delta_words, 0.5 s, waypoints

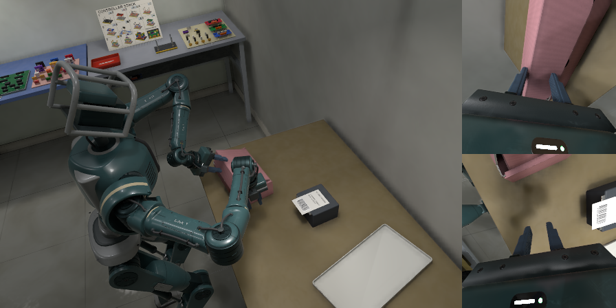R -37 977 805, 10 99 9, 95 -12 30, 30. L -162 987 1028, 70 62 36, -56 79 -27, 45. Base. Camera 1113, -8 67 74, 99 12 0

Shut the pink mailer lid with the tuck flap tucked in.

R right 6 up 1 near 7 tipnear 3 ccw 8 L left 11 down 21 near 5 tipnear 10 tipleft 23 open 14 B500500500
